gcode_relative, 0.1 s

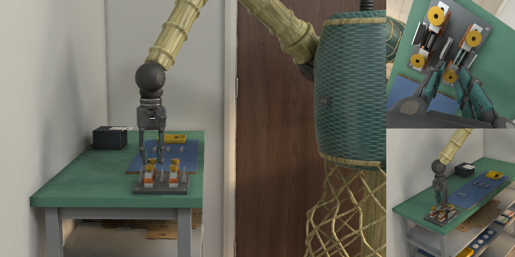R 776 -27 75, -1 0 -100, 98 -21 -1, 33. Camera 1219 1398 394, -37 -92 -16, -93 37 0

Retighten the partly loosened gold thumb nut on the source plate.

G91 G1 X-0.4 Y0.3 Z0.3 A0.0 B0.0 C1.0 S33.1
